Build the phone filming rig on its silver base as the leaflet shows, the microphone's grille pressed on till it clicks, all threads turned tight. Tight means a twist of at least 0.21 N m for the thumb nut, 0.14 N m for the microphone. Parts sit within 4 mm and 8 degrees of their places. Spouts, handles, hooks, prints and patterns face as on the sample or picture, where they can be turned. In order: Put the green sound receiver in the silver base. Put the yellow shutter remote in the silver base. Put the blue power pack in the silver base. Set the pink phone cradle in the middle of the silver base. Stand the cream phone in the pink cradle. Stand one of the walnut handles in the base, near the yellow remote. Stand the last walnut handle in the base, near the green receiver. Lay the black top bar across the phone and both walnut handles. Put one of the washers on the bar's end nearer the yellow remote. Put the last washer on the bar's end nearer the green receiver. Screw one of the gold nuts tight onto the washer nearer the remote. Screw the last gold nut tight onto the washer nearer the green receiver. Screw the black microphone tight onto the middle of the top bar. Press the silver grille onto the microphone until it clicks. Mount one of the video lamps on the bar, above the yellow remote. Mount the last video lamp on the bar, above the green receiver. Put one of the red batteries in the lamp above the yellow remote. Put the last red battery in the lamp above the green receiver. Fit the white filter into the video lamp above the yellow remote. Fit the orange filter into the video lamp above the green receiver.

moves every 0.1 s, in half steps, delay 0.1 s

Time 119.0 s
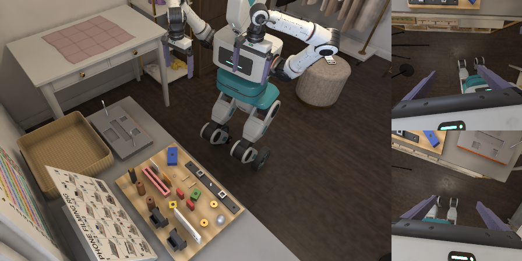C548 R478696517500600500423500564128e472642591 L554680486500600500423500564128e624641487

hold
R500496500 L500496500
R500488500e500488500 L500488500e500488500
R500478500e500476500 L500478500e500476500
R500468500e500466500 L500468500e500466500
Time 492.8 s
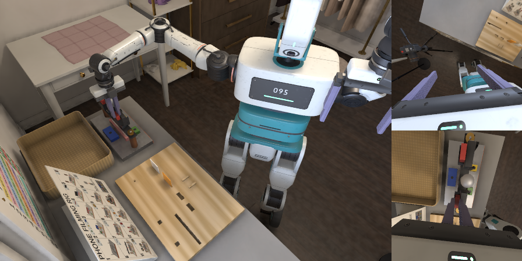C548 R410716465500600500578500563013e461645520 L600633372500600500405500531128e665593399

R500500500500500500510
R500500500500500500507
hold
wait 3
R500492500
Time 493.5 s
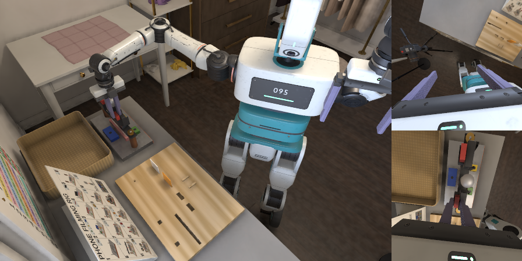C548 R410716465500600500578500563020e461645520 L600633372500600500405500531128e665593399

R500480500
R504464496
R514450486
R530462471e497504497
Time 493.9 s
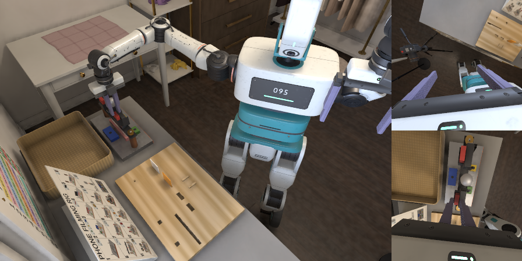C548 R411708463500600500578500563020e461645520 L600633372500600500405500531128e665593399

R549496450500498500500e493506493
R562524437e490508490
R564536434
R563538436
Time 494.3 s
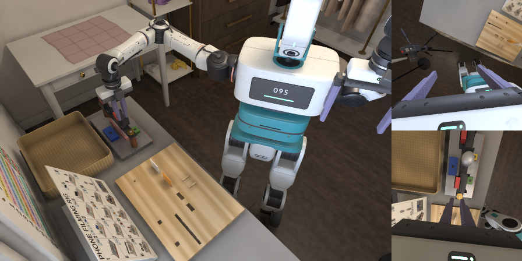C548 R424711451499600500577501564020e459646518 L600633372500600500405500531128e665592399

R564540437499498499500
R563540436
R563540436
R564540437
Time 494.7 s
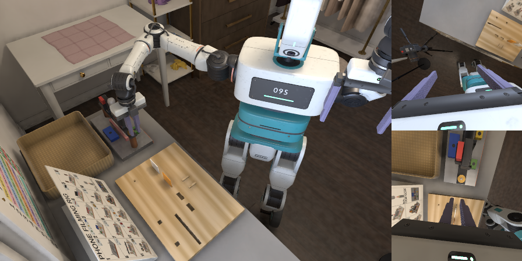C548 R438720437499600500577501564020e454648511 L600633372500600500405500531128e665593399

R563538436500498500500
R557542441
R549548453
R534550466499500499500
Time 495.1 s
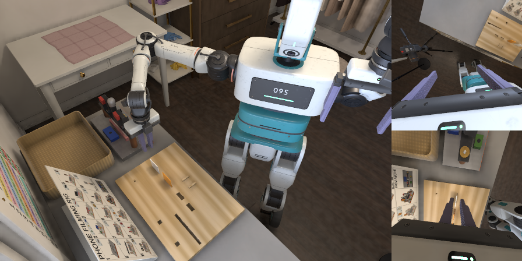C548 R449728426499600500576500565020e449651502 L600633372500600500405500531128e665593399

R521550479
R509546489
R504536496
R501524499
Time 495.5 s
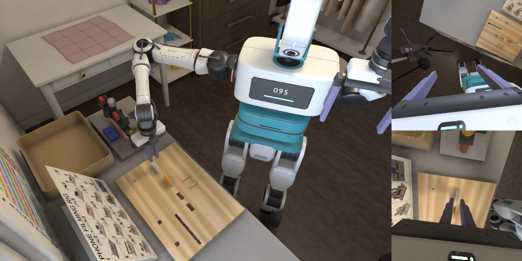C548 R453739422500600500576500565020e447654495 L600633372500600500405500531128e665593399

hold
hold
hold
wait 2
R497512500500498500496
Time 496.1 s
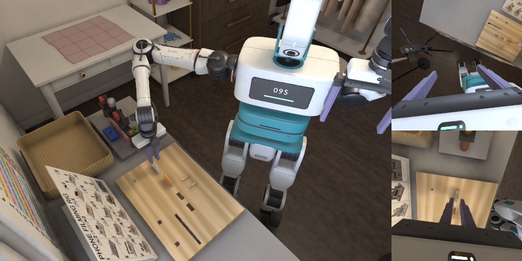C548 R453740422500600500576500565020e447655495 L600633372500600500405500531128e665593399

R494522500
R496526501
R499526501
R501524501
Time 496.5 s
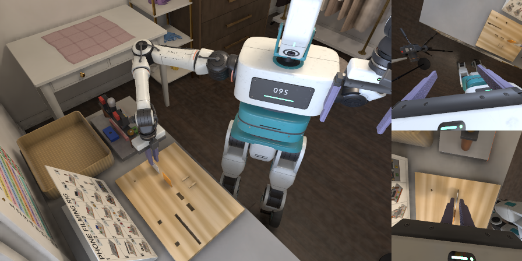C548 R453745422500600500575500566016e446656493 L600633372500600500405500531128e665593399

R503520503
R503512500
hold
R500500500
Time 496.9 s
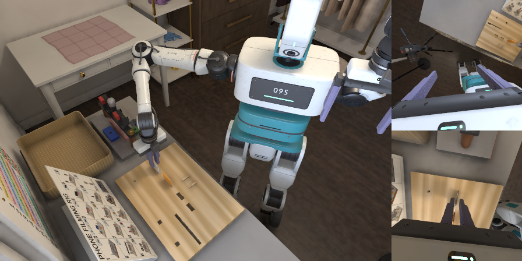C548 R453749422500600500575500566016e446656493 L600633372500600500405500531128e665593399

hold
R500500500500500500484
R500500500
hold
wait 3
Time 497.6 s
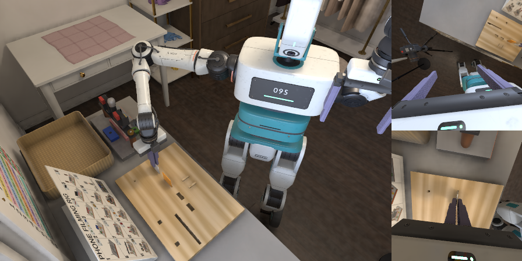C548 R453749422500600500575500566002e446656493 L600633372500600500405500531128e665593399

hold
hold
R500488500
R500476500
R499464501
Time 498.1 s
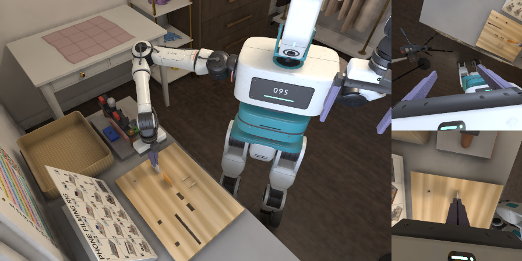C548 R453747422500600500575500566002e446655494 L600633372500600500405500531128e665593399

R499454504
R493440521
R483432539e519480551
R471440562
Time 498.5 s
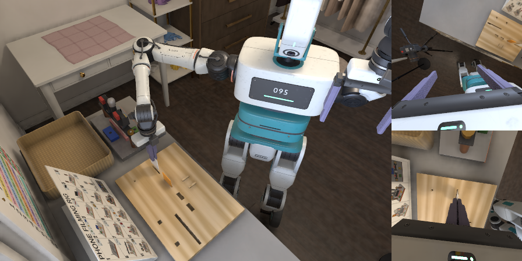C548 R452735425499600499575501566002e449652501 L600633372500600500405500531128e665593399

R465454579
R462462587
R461464586
R461464586
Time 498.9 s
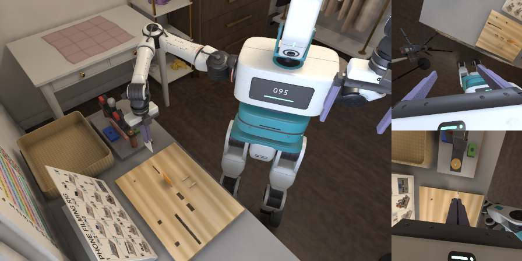C548 R444725442500600499575501566002e459644518 L600633372500600500405500531128e665593399

R459464587e553486557
R459466587
R461466589501502499500
R461464589
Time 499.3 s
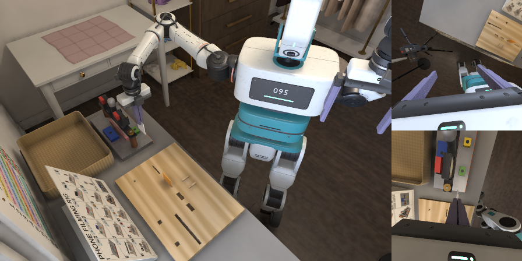C548 R435717461500600499576501566002e471641529 L600633372500600500405500531128e665593399

R461464586
R461464586
R458464583501500501500
R452466574e514498509
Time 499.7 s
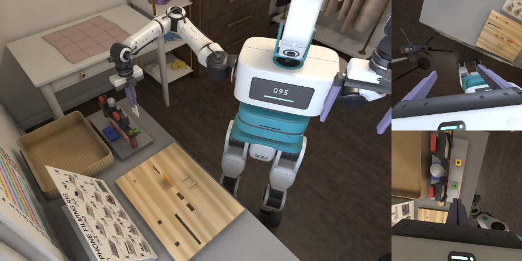C548 R426709481500600499576500565002e480639535 L600633372500600500405500531128e665593399

R447468560e496504499
R441470543
R440472528
R442476515
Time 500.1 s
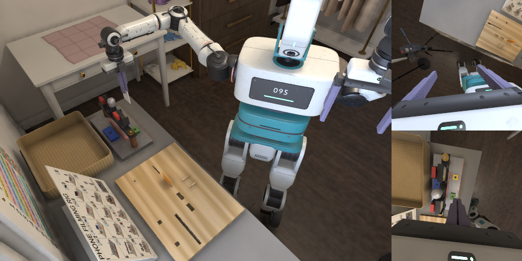C548 R414702493501600499576500565002e476639532 L600633372500600500405500531128e665593399

R443478508
R442480506
R443482505
R449492505
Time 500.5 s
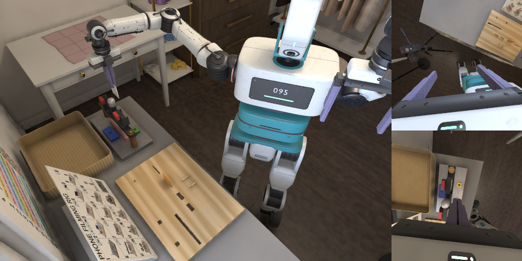C548 R401697494501600499576500565002e468638525 L600633372500600500405500531128e665593399

R456504504
R472516502
R487522501
R497516500
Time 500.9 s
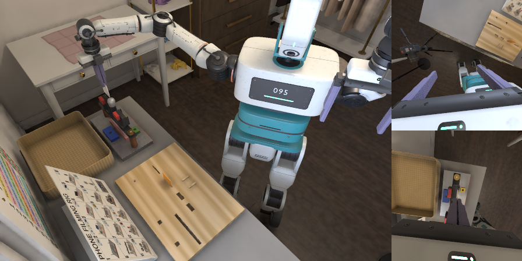C548 R393699495500600500576500565002e463640521 L600633372500600500405500531128e665593399

hold
hold
hold
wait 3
R500502503500502500500
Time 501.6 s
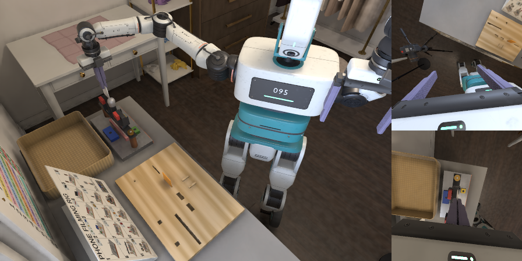C548 R393700495500600500576500565002e464640521 L600633372500600500405500531128e665593399

R503504506
R504508504499502499500
R501508501
R500510500
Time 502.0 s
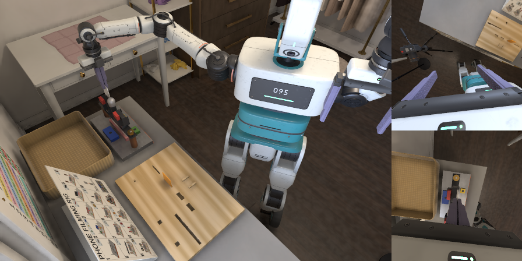C548 R394702496501600499577500564002e464640522 L600633372500600500405500531128e665593399

R500510500
R500508500
R500508500
R500510500
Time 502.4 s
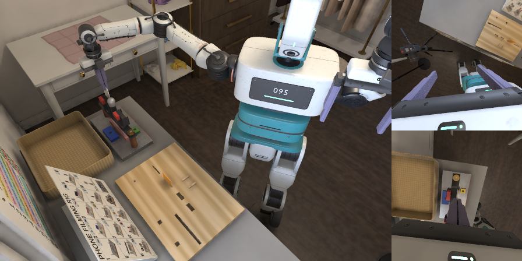C548 R394704496501600499577500564002e464640522 L600633372500600500405500531128e665593399

R500510500e499508501
R500508500e499508501
R500508500e501502501
R500506500e500500500
